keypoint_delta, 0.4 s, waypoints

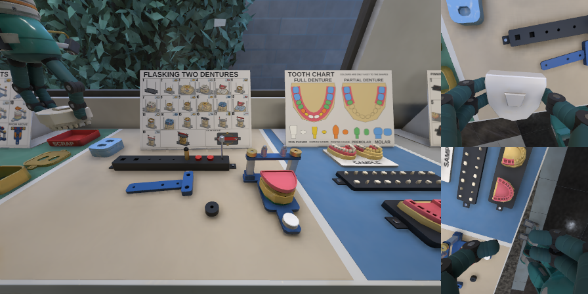R 360 29 134, 0 100 0, 36 0 -93, 34, tips 0 -27 130, 12 25 130, -12 25 131. L -320 76 299, 1 100 0, 97 -1 -22, 64, tips 0 41 145, 12 -41 146, -12 -38 146. Base. Head 0 28. Camera 1070, 0 47 88, 100 0 0

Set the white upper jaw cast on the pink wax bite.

R500500500498499504502500496t500500500i500500500m500500500 L650499484487500508514500492t500475494i500519497m500521496 B500500500
